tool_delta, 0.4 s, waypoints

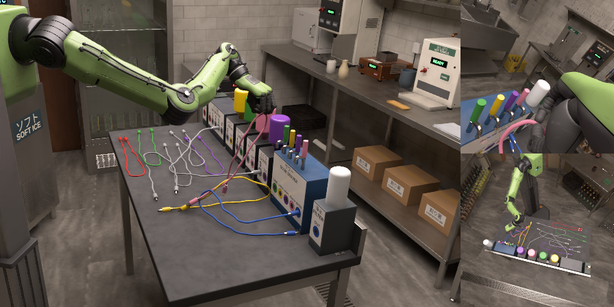R 125 491 1336, 20 98 -6, 78 -20 -59, 0, tips 17 36 107, 19 53 108, 7 44 65, -10 43 57. Base. Camera 845, 2 42 91, 100 -4 0

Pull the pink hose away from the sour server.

R507518394474507464501t501505498i500497498m500500500r500500500 B500500500
